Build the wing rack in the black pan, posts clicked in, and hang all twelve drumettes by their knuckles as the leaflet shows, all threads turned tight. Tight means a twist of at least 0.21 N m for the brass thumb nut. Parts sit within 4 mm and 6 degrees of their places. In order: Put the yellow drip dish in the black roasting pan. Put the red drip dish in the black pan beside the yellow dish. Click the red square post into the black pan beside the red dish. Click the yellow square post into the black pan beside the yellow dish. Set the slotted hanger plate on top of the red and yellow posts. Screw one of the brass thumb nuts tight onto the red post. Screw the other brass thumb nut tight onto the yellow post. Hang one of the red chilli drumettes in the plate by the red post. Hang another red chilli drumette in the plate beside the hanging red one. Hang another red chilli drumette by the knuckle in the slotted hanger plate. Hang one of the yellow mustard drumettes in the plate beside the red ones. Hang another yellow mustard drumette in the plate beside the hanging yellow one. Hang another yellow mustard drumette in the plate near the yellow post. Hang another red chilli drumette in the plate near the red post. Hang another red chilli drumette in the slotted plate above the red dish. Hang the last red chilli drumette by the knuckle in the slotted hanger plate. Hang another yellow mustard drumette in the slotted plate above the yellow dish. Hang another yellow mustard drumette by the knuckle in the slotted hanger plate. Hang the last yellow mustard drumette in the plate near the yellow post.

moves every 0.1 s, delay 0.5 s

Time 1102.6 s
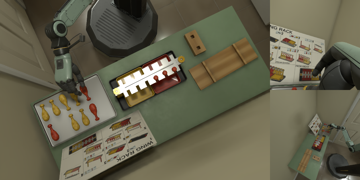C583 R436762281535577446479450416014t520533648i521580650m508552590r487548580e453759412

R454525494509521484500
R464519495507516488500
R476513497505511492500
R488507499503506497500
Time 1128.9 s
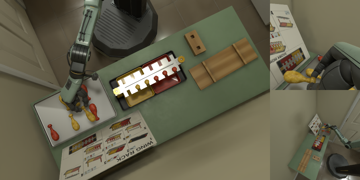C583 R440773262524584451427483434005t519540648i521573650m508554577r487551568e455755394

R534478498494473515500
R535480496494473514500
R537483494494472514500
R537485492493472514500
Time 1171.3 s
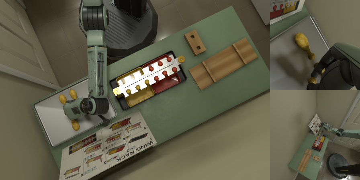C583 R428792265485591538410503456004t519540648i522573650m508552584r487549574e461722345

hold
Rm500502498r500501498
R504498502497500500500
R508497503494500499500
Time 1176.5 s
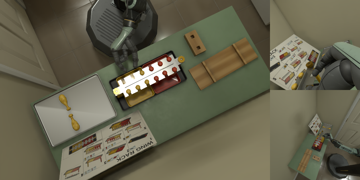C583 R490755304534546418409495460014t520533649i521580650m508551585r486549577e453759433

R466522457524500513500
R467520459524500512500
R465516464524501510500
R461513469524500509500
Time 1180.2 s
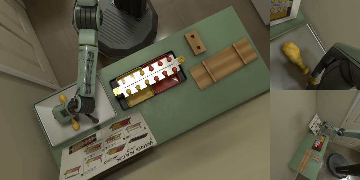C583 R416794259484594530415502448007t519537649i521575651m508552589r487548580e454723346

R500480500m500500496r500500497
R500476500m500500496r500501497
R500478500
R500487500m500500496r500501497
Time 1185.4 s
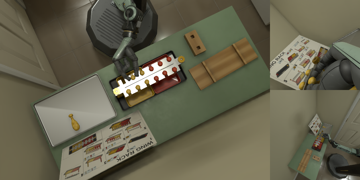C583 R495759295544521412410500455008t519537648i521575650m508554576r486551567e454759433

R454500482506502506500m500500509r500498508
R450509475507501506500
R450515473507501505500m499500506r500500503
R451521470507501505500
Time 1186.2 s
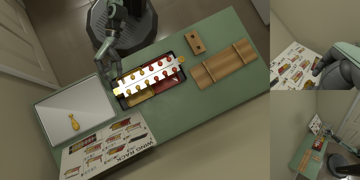C583 R474752291539533414410496457014t519533648i521580650m508552586r487548578e456759435

R451530466513500504500
R453529467515499504500
R456526469516499504500
R464521476514499503500
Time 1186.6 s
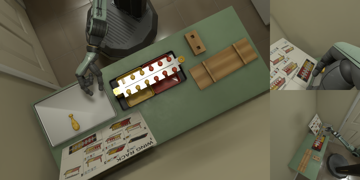C583 R452763278537544418410495457014t519533648i521580650m508552589r487548579e459760424

R475515484510499502500
R486508492506500502500
R495502497
hold
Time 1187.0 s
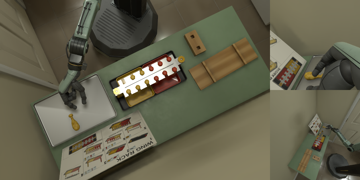C583 R431776264536560429411498454014t519533648i521580650m508552590r487548580e454758404

hold
R498511495
R496522491
R496525492
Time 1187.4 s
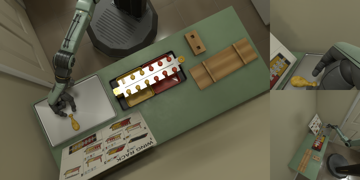C583 R420784256535571439412503452014t519533648i521580650m508552590r487548580e449754391

R497522496500500500500
R499513499
R500503500500500500500
R500499500
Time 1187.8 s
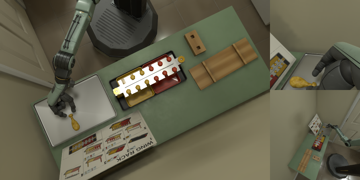C583 R419786256534572440412502453014t519533648i521580650m508552590r487548580e449753390

hold
hold
hold
Rt500503500i500497500
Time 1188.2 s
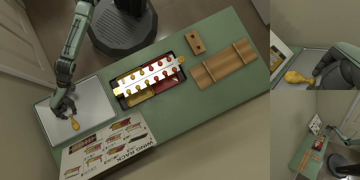C583 R418795253535572440412503452014t519533648i521580650m508552590r487548580e448752387

Rt500504500i500495500
Ri500495500
Rt500504500i500495500
Ri501495500
Rt501503499i501496499
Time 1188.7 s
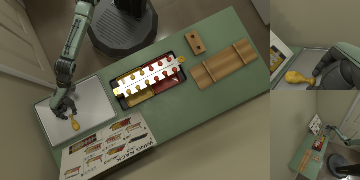C583 R418795253535572440412503452014t519533648i521580650m508552590r487548580e448752387

Rt501510497i502490496m500500497r500501497
Rt502517495i503484494m500499496r500500496
Rt502518494i503483494
R500498500m500500496r500500497
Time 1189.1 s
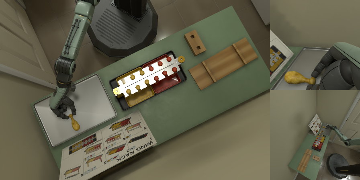C583 R418794253535572440412503452007t519537649i521575651m508552590r487548580e448752387

R500489500i502483494m500500496r500500497
R500479500t502516495m500500496r500500497
R500476500m500500496r500501497
R500478500m500500496r500501497
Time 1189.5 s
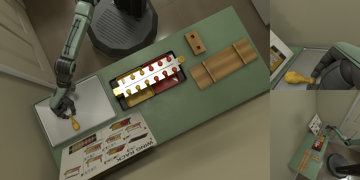C583 R418795253535572440412503452005t520538648i522572650m508552586r487548577e448752387

R500487500
Rm500501497r500501497
hold
hold
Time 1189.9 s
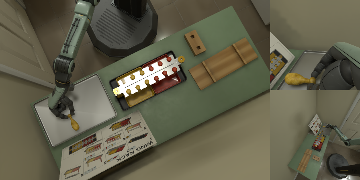C583 R418789253535572440412503453004t519539648i522572649m508552582r487548573e448752387

R506491504499496503500m500501498r500501498
R513481508497491507500
R520471513496486512500
R526465518495481515500
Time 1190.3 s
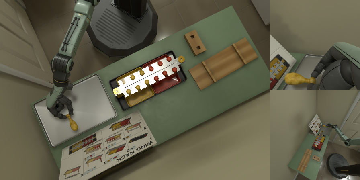C583 R418784253535572440412503452004t519539648i521572649m508553578r486550569e448752387

R529461520493478517500
R529461521492478518500
R528463522492478518500
R527466522493477517500
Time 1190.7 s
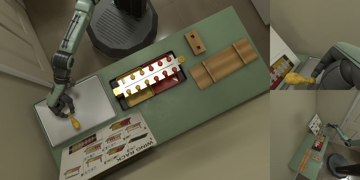C583 R422779256534573441417495445005t519539648i521572649m508554575r486551567e449753390

R526468523492477516500
R526470523491477516500
R525473525491476517500
R523475526491475517500
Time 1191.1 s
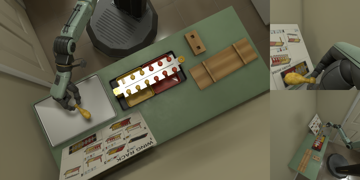C583 R434762265532577444443469424005t519539648i521572649m508554575r486551567e451756399

R522479527490475517500
R521483527489474516500
R521489525488474516500
R520494522488474517500
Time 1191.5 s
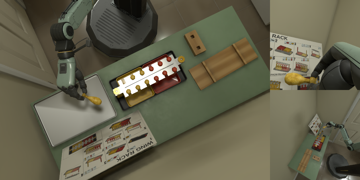C583 R445748275530578445481448416005t519539648i521572649m508554575r486551567e453758405

R519499519487475518500
R518503516487475518500
R517507513487475518500
R516510511486476518500
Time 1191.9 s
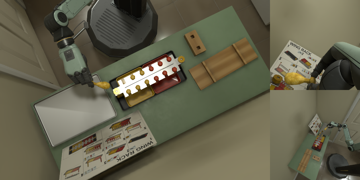C583 R455740287530577444527437427005t519539648i521572649m508554575r486551567e452758408

R516513509486476518500
R516514508486476518500
R515515507486476518500
R515517506486476518500
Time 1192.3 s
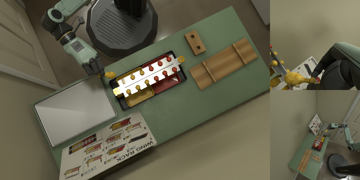C583 R463740295530574439567438458005t519539648i521572649m508554575r486551567e451758407

R515519504485477518500
R514519503485478518500
R513518503487480516500
R511515501490484513500
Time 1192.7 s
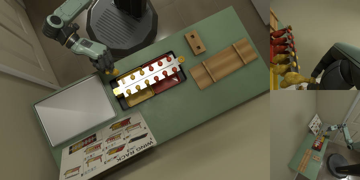C583 R471745299533568434590456499005t519539648i521572649m508554575r486551567e450757404

R510511493493490508500
R511507486497494504500
R510504483499498502500
R509501482
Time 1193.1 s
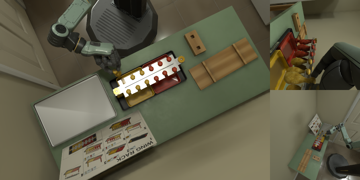C583 R477753300538562431592486537005t519539648i521572649m508554575r486551567e451756399

R508500484
R507499486
R503499492t503517495r500501500
R501499497500500500500
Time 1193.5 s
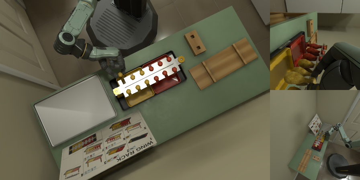C583 R482757297541560431586499551005t519539648i521572649m508554575r486551567e451755394

hold
hold
hold
R500501500t501508498i501492498
